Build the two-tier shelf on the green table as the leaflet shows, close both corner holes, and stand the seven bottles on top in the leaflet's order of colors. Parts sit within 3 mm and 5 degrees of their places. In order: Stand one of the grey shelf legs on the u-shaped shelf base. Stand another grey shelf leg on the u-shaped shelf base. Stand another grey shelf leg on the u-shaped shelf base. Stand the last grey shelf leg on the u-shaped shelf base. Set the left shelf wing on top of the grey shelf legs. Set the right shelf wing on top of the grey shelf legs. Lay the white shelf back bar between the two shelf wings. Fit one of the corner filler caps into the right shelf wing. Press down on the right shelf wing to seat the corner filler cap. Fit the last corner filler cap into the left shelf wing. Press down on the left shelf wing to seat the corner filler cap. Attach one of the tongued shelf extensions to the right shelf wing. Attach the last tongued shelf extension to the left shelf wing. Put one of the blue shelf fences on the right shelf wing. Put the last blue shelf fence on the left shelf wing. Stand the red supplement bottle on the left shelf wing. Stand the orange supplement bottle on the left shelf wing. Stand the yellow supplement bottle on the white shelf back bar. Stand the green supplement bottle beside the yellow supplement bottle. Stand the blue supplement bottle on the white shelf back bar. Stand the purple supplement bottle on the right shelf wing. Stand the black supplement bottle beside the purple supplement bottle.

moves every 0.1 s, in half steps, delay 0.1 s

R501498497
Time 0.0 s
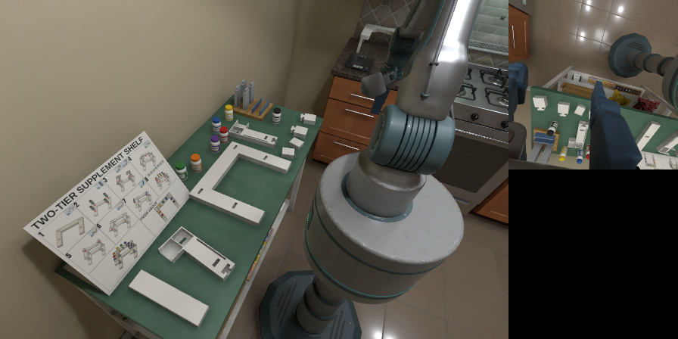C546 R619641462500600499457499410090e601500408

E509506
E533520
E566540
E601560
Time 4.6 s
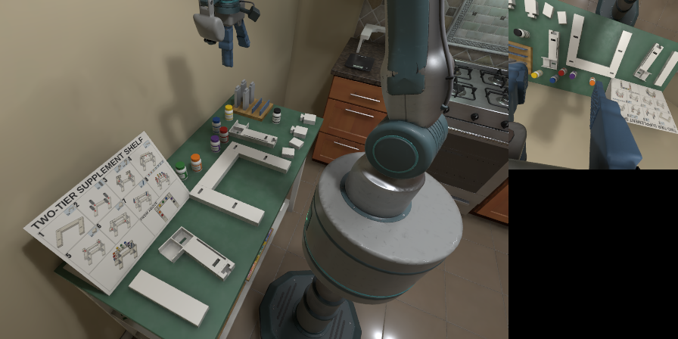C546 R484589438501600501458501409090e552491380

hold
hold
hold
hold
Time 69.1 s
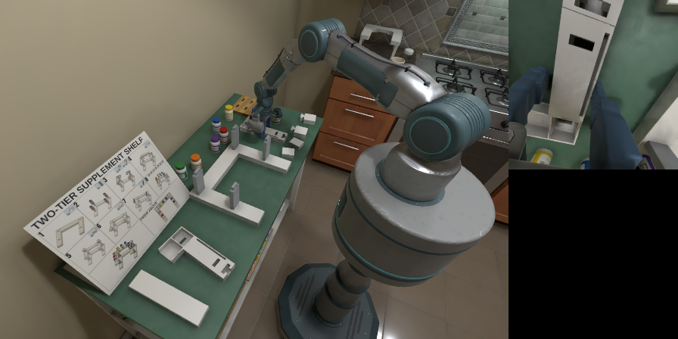C546 R518709503500600500461500408068e553573450

R504498498500500500460
R504498498500500500490
R501498497500500500490
R501498497500500500490
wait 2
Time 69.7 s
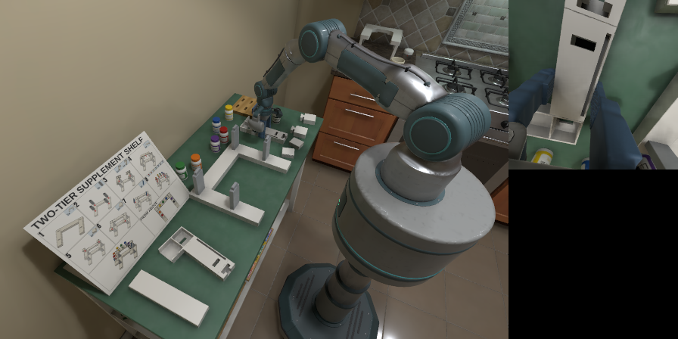C546 R518709503500600500461500408058e554573450

hold
hold
R499470494
R497440488
R489410470
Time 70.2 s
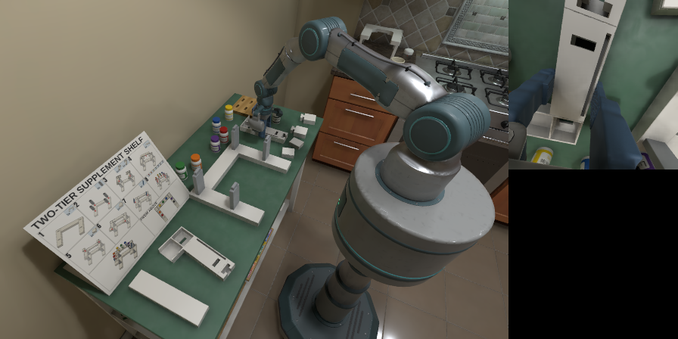C546 R518704502500600500461500408057e554568449

R484402448
R476400434
R471404428
R470406426
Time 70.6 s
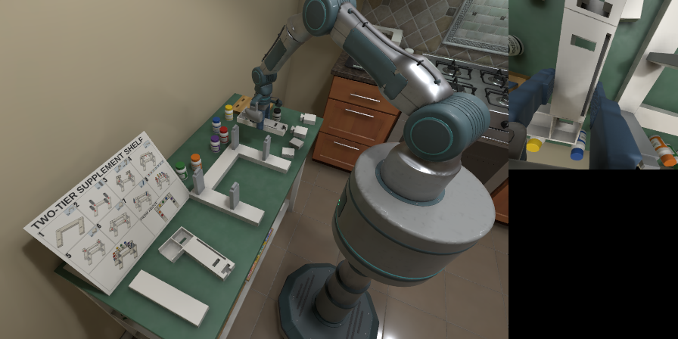C546 R513684491500600500461500408057e552547441

R472406425
R470410421
R468418416
R463444405
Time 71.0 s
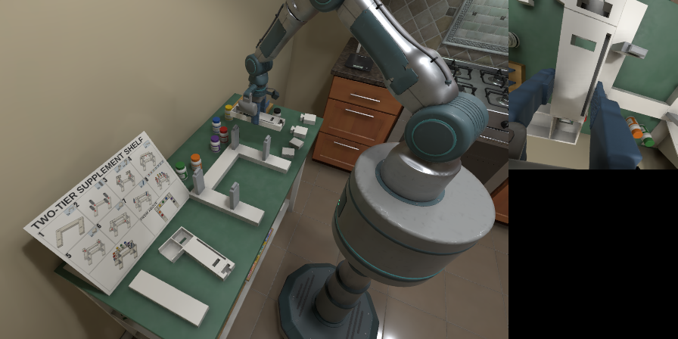C546 R507667475500600500461500408057e550531429

R460470393498502501500
R457488386
R456490386
R456490386
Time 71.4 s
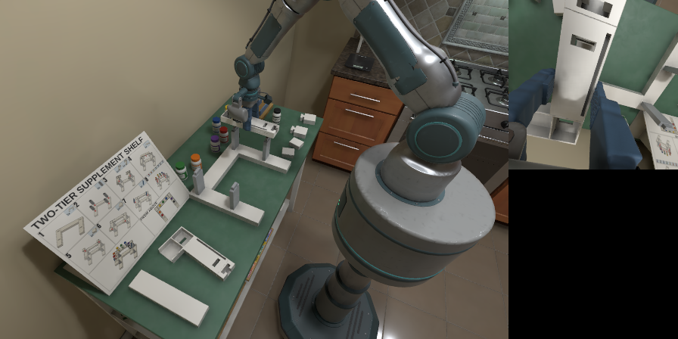C546 R498663453500600500460500408057e545524416

R457490385
R457490385
R457490385
R456492388
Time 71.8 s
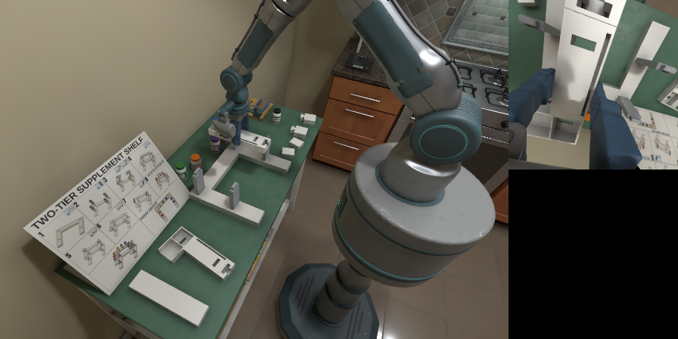C546 R489662430500600500460500408057e540520403

R456492388
R458490387
R459492389
R462500396
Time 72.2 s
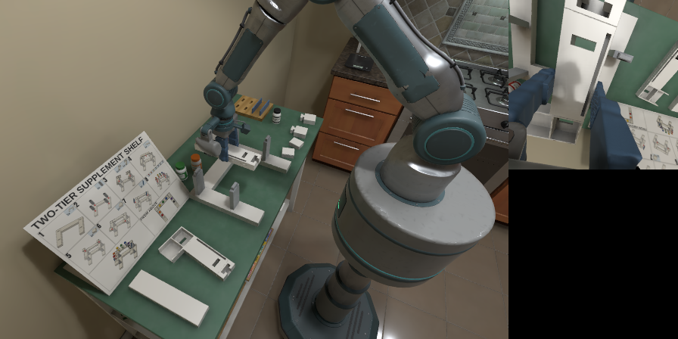C546 R480660407500600500460501408057e535520390

R465510408
R477524438
R491534469
R499524492
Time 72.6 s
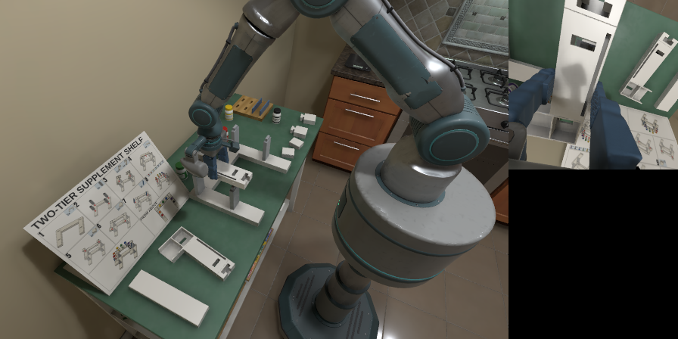C546 R475665393501600500460500408057e530524382

hold
R503496501
hold
hold
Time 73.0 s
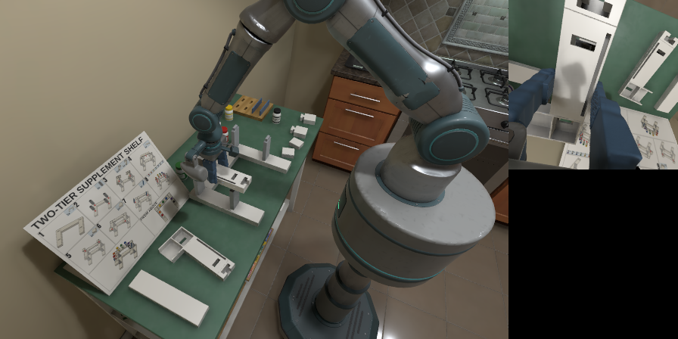C546 R475667393500600500460500408057e529524382

hold
R503498503
R504498505
hold
R503496503
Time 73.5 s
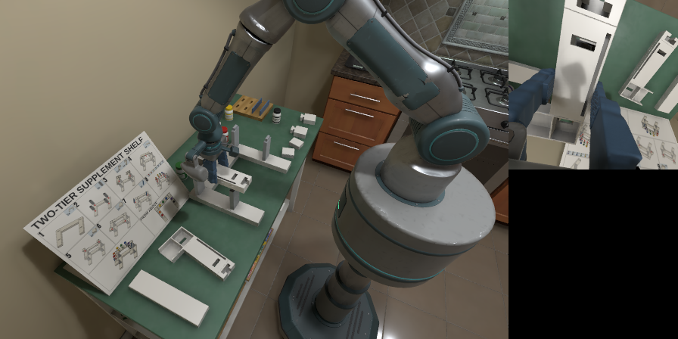C546 R475667394500600500460500408057e529524383

hold
hold
R501502502
R502508504502500499500
R501512506
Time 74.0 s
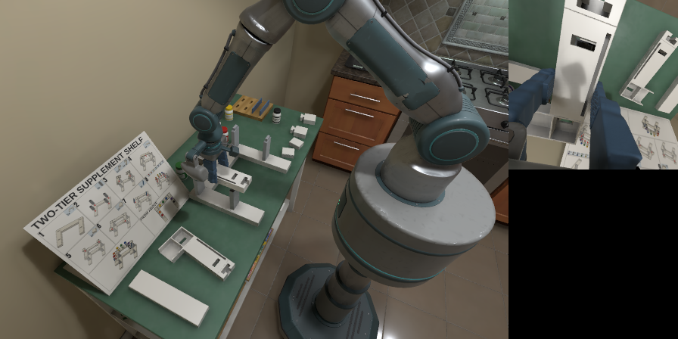C546 R475668394500600500460500408057e529525383

R501510506
R502510504
R503510503
R503510501
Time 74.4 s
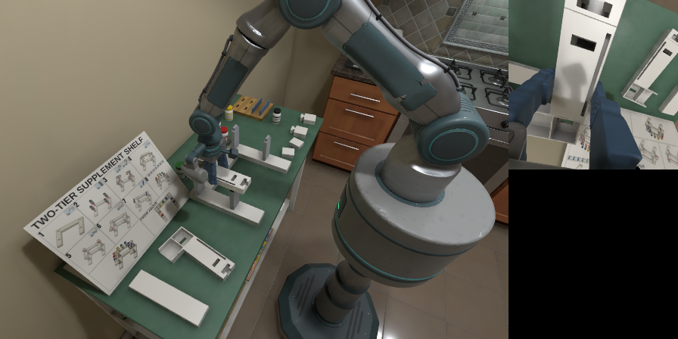C546 R475671395501600501460501408057e527527384

R503512501
R504514498
R504514500
R503512501
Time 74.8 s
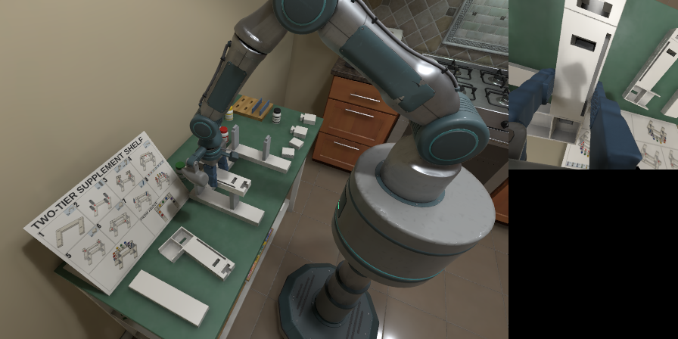C546 R475674395501600501460501408057e526530384

R503512501
hold
hold
R503502501
hold
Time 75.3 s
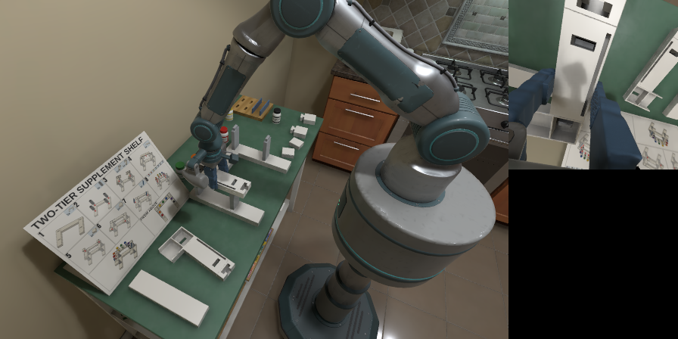C546 R475675395501600501460501408057e525531384

R503502501500500500511
hold
hold
hold
hold
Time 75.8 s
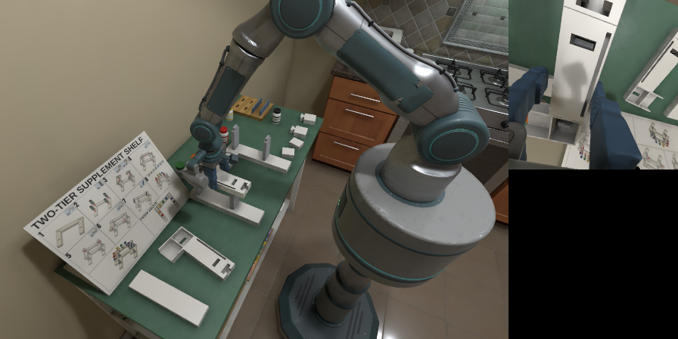C546 R474676395501600501460501408069e525531384

R503486497
R502472495
R501450493
R500438489
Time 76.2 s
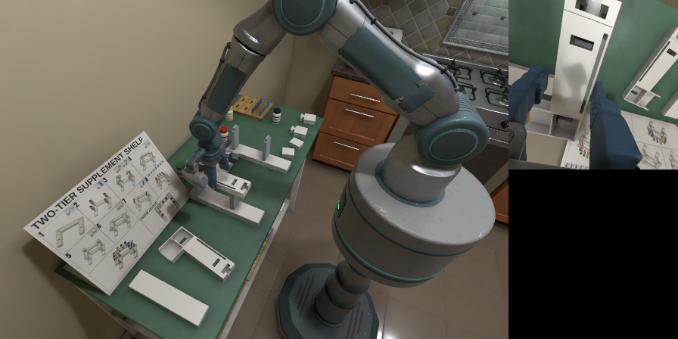C546 R474671394501600501460501408069e527528383

R495442459500504500500
R488458424500508500500
R484476397500510500500
R481494391500510500500
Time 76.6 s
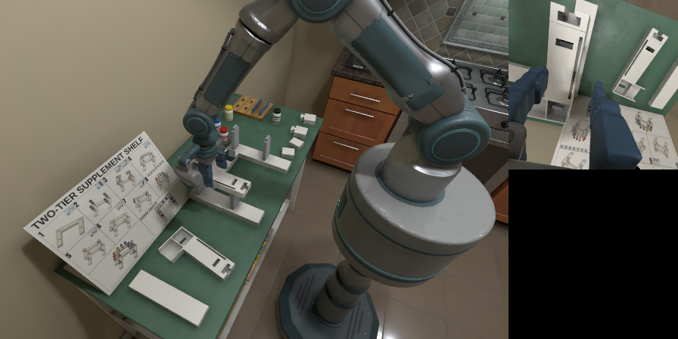C546 R472662381500600501456501410069e530522374

R482520397497508499500
R484544405497508499500
R485564415498508501500
R488574422498508501500
